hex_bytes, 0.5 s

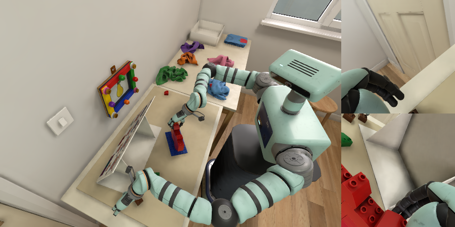R 77 740 536, 0 100 2, -96 1 -27, 26, tips 13 20 104, 17 59 105, 4 59 105. L -166 807 171, -29 94 19, 53 0 85, 41, tips 13 -12 104, 18 -66 105, 3 -66 105. Base. Camera 868, 5 76 65, 100 -6 0

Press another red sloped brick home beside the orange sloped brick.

804805877800800800DD27FB80C7FB8008008008008008007FC8027FA8008008007C8800800800800800800800800800800800800
